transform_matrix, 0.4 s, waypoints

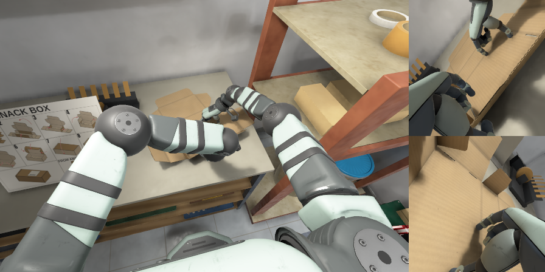R 625 -154 13, 0 1 -100, 18 98 1, 48, tips 13 -2 104, 12 79 105, 5 37 61, -9 34 55. L 458 -90 69, 1 1 -100, -98 -21 -1, 28, tips 12 -11 91, 13 -67 91, 5 -37 63, -9 -34 56. Base. Head -13 55. Camera 123 -17 670, 55 -13 -82, -22 -98 0
right matrix: -0.984 0.177 0.003 0.625 0.177 0.984 0.007 -0.154 -0.001 0.008 -1.000 0.013; gripper: 0.048; thumb: 0.013 -0.002 0.104; index: 0.012 0.079 0.105; middle: 0.005 0.037 0.061; ring: -0.009 0.034 0.055
left matrix: 0.214 -0.977 0.009 0.458 -0.977 -0.214 0.006 -0.090 -0.004 -0.010 -1.000 0.069; gripper: 0.028; thumb: 0.012 -0.011 0.091; index: 0.013 -0.067 0.091; middle: 0.005 -0.037 0.063; ring: -0.009 -0.034 0.056
base: 0.000 0.000 0.000
head: -0.224 0.964

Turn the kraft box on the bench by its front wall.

right matrix: -0.984 0.177 -0.006 0.622 0.176 0.984 0.008 -0.155 0.007 0.006 -1.000 0.004; gripper: 0.044; thumb: 0.013 0.000 0.104; index: 0.012 0.078 0.106; middle: 0.005 0.037 0.060
left matrix: 0.214 -0.977 0.008 0.465 -0.977 -0.214 0.007 -0.090 -0.005 -0.009 -1.000 0.055
